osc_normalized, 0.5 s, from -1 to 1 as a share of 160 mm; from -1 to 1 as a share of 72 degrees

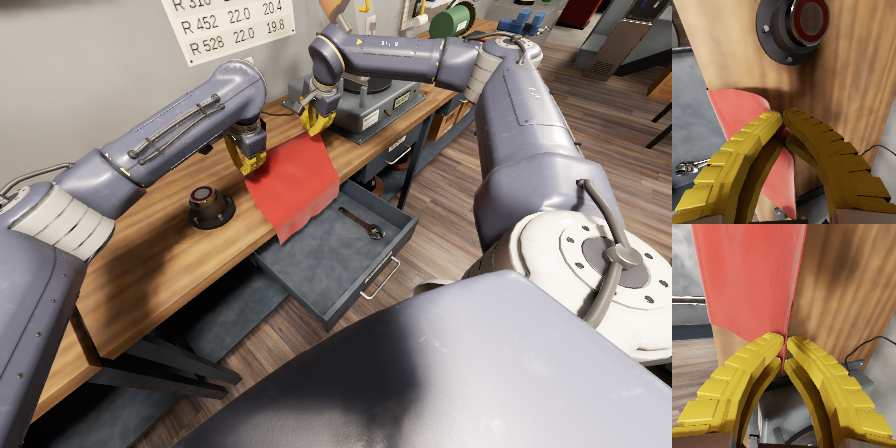R 689 -398 1052, 36 8 -93, 91 19 36, 1. L 640 -161 1054, 36 8 -93, 91 19 36, 0. Camera 81 -44 1477, 49 -36 -79, -59 -81 0

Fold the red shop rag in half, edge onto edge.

[0.504, 0.104, -0.128, -0.006, 0.018, 0.003, 0.98, 0.501, 0.101, -0.124, -0.006, 0.016, 0.001, 0.99]
